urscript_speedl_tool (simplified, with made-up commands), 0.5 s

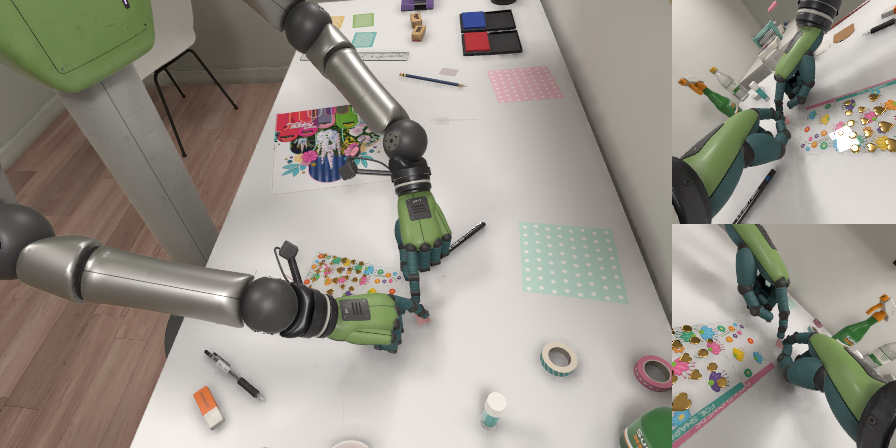R 6 623 320, 27 96 4, 96 -27 11, 0, tips 33 78 94, 29 110 122, 5 40 64, -10 38 59, -22 37 55. L 61 610 422, 2 97 -26, -11 26 96, 0, tips 33 -78 94, 29 -109 122, 6 -40 64, -10 -38 59, -22 -38 55. Camera 621, -9 74 67, 99 12 0

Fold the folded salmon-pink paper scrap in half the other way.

right: speedl(in_tool([0.000, 0.004, -0.021, 0.00, 0.00, 0.00]), a=5)
right: rq_move(255)
right: set_thumb([0.000, 0.000, 0.000])
right: set_index([0.000, 0.000, 0.000])
right: set_middle([0.000, 0.000, 0.000])
right: set_ring([0.000, 0.000, 0.000])
right: set_little([0.000, 0.000, 0.000])
left: speedl(in_tool([-0.002, 0.009, -0.016, 0.00, 0.00, 0.00]), a=5)
left: rq_move(255)
left: set_thumb([0.000, 0.000, 0.000])
left: set_index([0.000, 0.000, 0.000])
left: set_middle([0.000, 0.000, 0.000])
left: set_ring([0.000, 0.000, 0.000])
left: set_little([0.000, 0.000, 0.000])
